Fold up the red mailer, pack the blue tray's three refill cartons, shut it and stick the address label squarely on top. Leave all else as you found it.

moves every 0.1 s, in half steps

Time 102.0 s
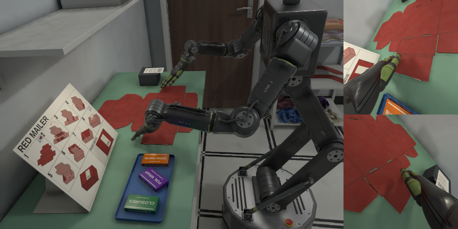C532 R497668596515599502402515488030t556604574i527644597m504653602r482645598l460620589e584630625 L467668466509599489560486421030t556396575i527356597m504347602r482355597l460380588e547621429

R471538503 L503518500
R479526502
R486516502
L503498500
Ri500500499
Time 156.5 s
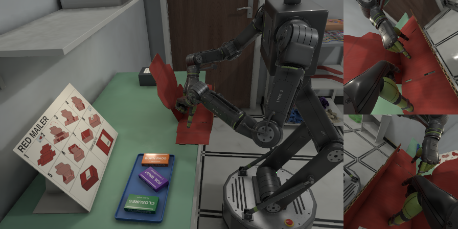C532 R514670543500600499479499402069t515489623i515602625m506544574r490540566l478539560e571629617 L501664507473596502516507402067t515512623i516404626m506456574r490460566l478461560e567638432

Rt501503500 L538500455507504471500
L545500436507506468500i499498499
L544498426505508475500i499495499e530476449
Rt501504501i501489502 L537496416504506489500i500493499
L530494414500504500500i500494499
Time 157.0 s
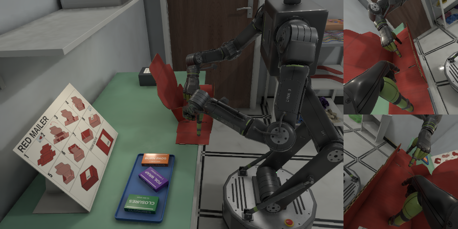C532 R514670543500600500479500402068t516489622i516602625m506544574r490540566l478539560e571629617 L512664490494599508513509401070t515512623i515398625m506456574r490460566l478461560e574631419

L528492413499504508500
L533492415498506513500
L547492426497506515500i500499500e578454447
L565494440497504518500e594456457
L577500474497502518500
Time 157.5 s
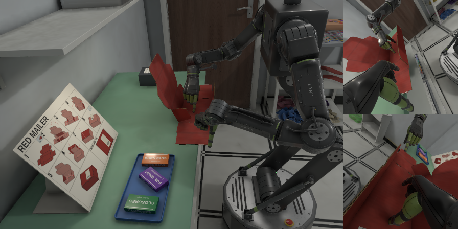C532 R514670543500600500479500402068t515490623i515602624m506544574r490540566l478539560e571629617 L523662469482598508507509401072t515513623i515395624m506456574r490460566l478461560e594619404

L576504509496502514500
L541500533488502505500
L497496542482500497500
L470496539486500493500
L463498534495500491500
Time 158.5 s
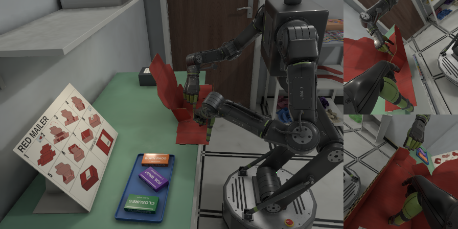C532 R515670543500600500480500402067t516490623i515602624m506544574r490540566l478539560e571629617 L521663481486599504506505400072t515513623i516395624m506456574r490460566l478461560e583627411

L484498543504500486500
L489498546503500485500
L496498548501500483500
L505498546500500484500
L513498544501502486500i500498499
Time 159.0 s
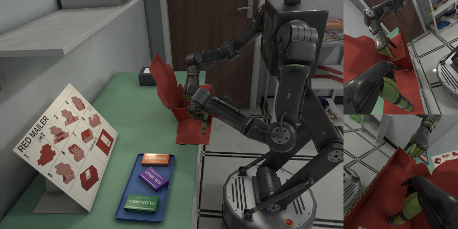C532 R514670543500600500479500402067t516490623i516601625m506544574r490540566l478539560e571629617 L518663494502600507506507400072t515513623i515395624m506456574r490460566l478461560e572632421

Rt500502500 L521500540501502486500
L527502535501500486500
R507514505 L533504530501500489500i500499499
Ri501490502 L536504524i500501500
L524502513500500497500i501503501
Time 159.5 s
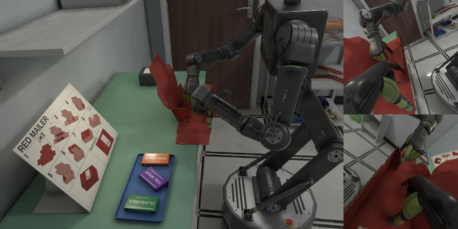C532 R514670543500600500479500402067t516491622i516601625m506544574r490540566l478539560e571629617 L525664502512599508506507400072t515513623i514395623m506456574r490460566l478461560e571635425

Li501505502
Rt500501500 L503498500i501506502
Li501505502
Li501505501
Ri501490502 Li501504501
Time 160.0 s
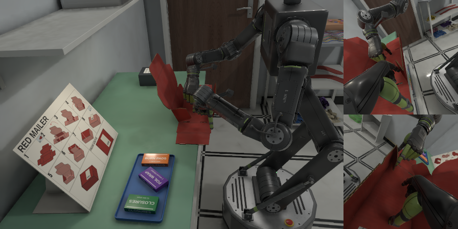C532 R514670543500600500479500402067t516490622i515601625m506544574r490540566l478539560e571629617 L527664503513599508507507400068t515513623i515402625m506456574r490460566l478461560e572635425

Li501503501
R505514506t499502500 Li500503501
Li500502501
hold
L497496497501500504500t500492501i500509500
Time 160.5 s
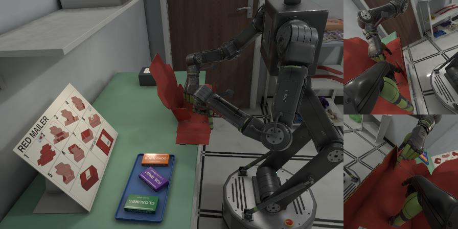C532 R515670543500600500479500402067t516490622i515602625m506544574r490540566l478539560e571629617 L527664503513599508507507400067t515512623i515405627m506456574r490460566l478461560e572635425

L484488482499502517500t500488501i500508499e509494489
L473478468498502525500t500485501e510488478
L467468468498502525500t500487500i500506499
L466462479498504520500t500487500i500502499
L464454491498506510500t500490500i500504500
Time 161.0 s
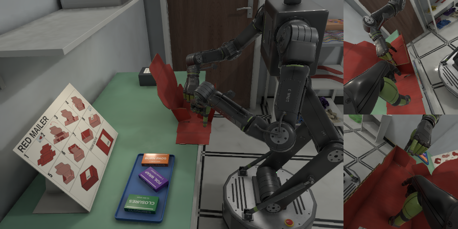C532 R515670543500600500479500402067t515490622i515601625m506544574r490540566l478539560e571629617 L519658496495600507503507400040t515492624i515417625m506456574r490460566l478461560e572632421

R505504509 L466450503497508500500t500496500i500504500
R507470518 L469446516495510491500t500501500i500502500
R509442535502504499500t500499501 L476450531494512487500t501491499i501510499m500500499r500500498l500500498
R515444564497508500500t500497501i500504500 L486464554494510492500t500499500i500502500m501500500r500500499l500501500
R521470590496510498500t500497501i499511498 L494480573494506500500t500499500i500499500
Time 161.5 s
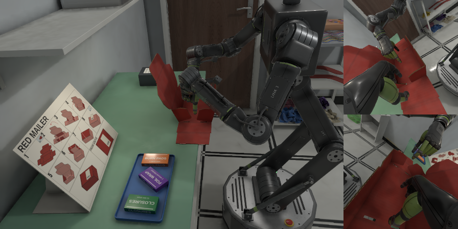C532 R516661550501600500477500403064t515490623i516594627m506544574r490540566l478539560e574625623 L511646502500600503495503400028t515483624i516425625m506456574r490460565l478461559e555628429

R520484601496510498500i499511497 L498490581496504501500i499496500m500500501r500500501l501500501
R516488602495510497500t500499500 L498496581497502500500
R513492602492512496500 L498504581
R507496601492512496500i500503499 L500516574
R503500602492512494500 L504538554
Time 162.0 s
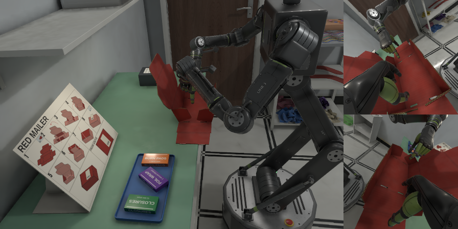C532 R520659575503600494467495406070t515488623i515603625m506544574r490540566l478539560e589617639 L510646521501600500493500400032t515485624i515421625m506456575r490460566l479461560e546630445

R499502601489512491500 L507558533
R498504599487514488500 L507572515
R496506588487512488500 L507574505e529524507
R497504549492508491500 L504562499e525520505
R500500513 L503546497
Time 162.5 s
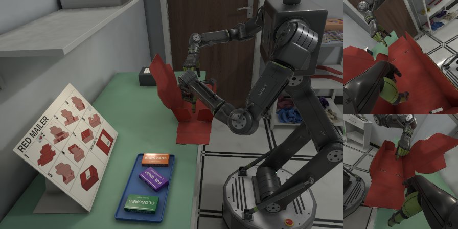C532 R519660601511598482456488411072t515487623i515605624m506544574r490540566l478539560e595613643 L511664529501600500493500400032t515485624i515421625m506456575r490460566l479461560e552636448

L502530496500502503500
L502518496
L502510496500500500500
hold
hold
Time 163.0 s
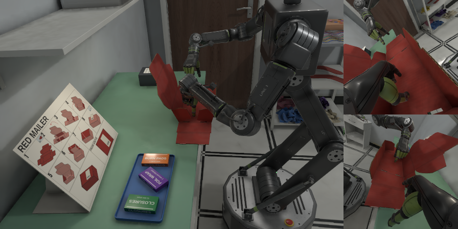C532 R519660601511598482456489411072t515487623i515605624m506544574r490540566l478539560e595613643 L511668529500600500492500400032t516486624i515421625m506456575r490460566l479461560e552636448

Lt499500501
Li500499501
R502496496
R500496494 Lt498500500
hold
hold
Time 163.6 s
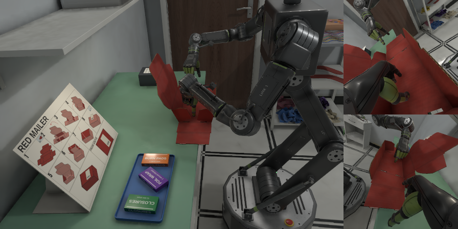C532 R519660600511598482456489411072t515487623i515605624m506544574r490540566l478539560e594613643 L511667529500600500492500400032t516486625i515421626m506456575r490460566l479461560e552636449

hold
hold
hold
L502512496t497500500i500498500
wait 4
Li500497500
Lt496499500
hold
hold
R473498518506500492500
R445502534511500485500
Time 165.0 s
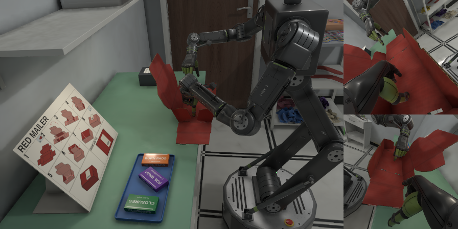C532 R516660603515598485455493411072t515487623i515605624m506544574r490540566l478539560e592613643 L511667529500600500493500400032t515486624i515421625m506456575r490460566l479461560e552636449

R426506518507500486500
R427512488504500489500 L500510494
R452508465505500493500 Li501497500
R482504455506500498500
R502504456 Lt495500500i500497500
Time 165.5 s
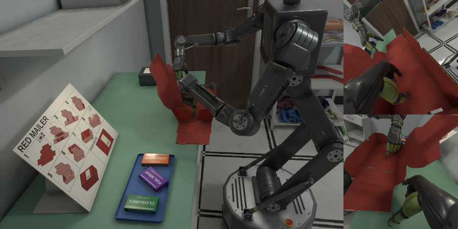C532 R503663599522597489455500411072t515487623i515605624m506544574r490540566l478539560e574615634 L511667529500600500493500400032t516485624i516420625m506456575r490460566l479461560e552636449

R512506458504500502500
R526504472504500505500 Li499499500
R541502486501500507500
R548498491498500510500 L502512496
R547496484498500513500 L502510496t495500499
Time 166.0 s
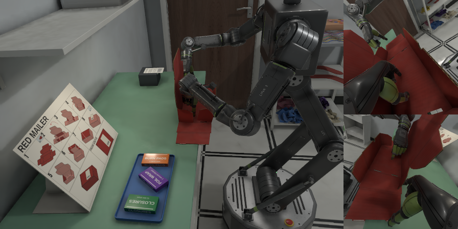C532 R511664593517598490455499411072t515487623i515606624m506544574r490540566l478539560e583617637 L511667529500600500492500400033t515486625i515419625m506456575r490460566l479461560e552636449

R542494475499500514500 Li500501500
R534490466499500514500
R526490460499500514500 L500510494
R519490455502500514500 L500512494
R514492451506500516500 Lt498499500
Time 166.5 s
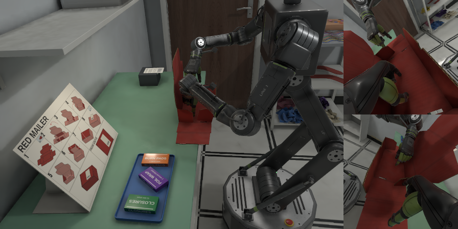C532 R519662583502600491455493411071t515487623i515604624m506544574r490540566l478539560e593617640 L511668529500600501492501400033t513486624i515420625m506456575r490460566l479461560e553636449

R508494451508500519500i501502499 Lt498499501
R500498450508502519500
R491502452510502518500i501503499 Lt499499501
R482506455510502518500i501506498 Li500501500
R475508458510502521500
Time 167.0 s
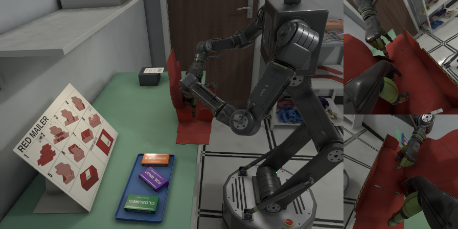C532 R516662571485599500455493411071t515487623i516604624m506544574r490540566l478539560e593621637 L511667529500600500492500400032t514486624i515420625m506456575r490460566l479461560e552636449

R470510465511502522500i501506498 Lt499500500
R470512473510502521500 Lt499500500i500502500
R480508486506500513500
Ri499502499 Lt500500501
Ri499500500
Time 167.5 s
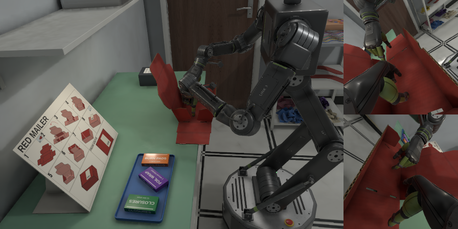C532 R511664567473596505455492411073t515487623i516608623m506544574r490540566l478539560e591626632 L511667529500600500492500400032t514485625i515421625m506456575r490460566l479461560e552636449

hold
Ri499499500
L503512495t500501499i500499500
R511500504498500494500i499499500
R531500518490496482500 L503512495502500499500
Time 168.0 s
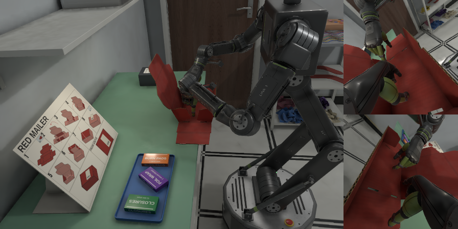C532 R512665568476597503456492411073t515487623i515607623m506544574r490540566l478539560e591625633 L511668529500600500492500400031t515485624i515421625m506456575r490460566l479461560e552636449

R548502532486494475500i500499501
R556502541486494475500
R557500549489494481500 Lt500501501
R555498556495494491500
R549496561 Li500498501
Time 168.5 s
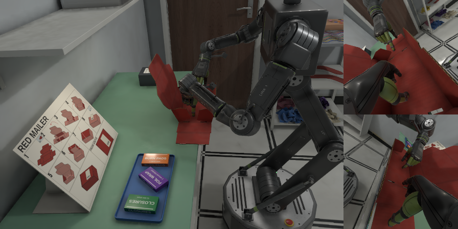C532 R526665579492599494459491409072t515487623i515606624m506544574r490540566l478539560e601615643 L511668529500600500492500400031t515485624i515421625m506456575r490460566l479461560e552636449

R542492564501496504500
R545492562505496509500
R554494554505496512500 Lt501501500
R566496544506496513500
R573496530506496513500 Li500497500
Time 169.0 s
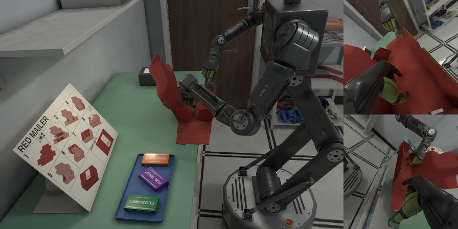C532 R542664596482598497463491407072t515487623i515606624m506544574r490540566l478539560e616594653 L511667529500600501492501400031t515486624i515422626m506456575r490460566l479461560e552636449

R572498507506496513500
R565502481508500512500
R541502462508500506500
R503496458512498498500 Li500497500
R470496468513500491500e507596489
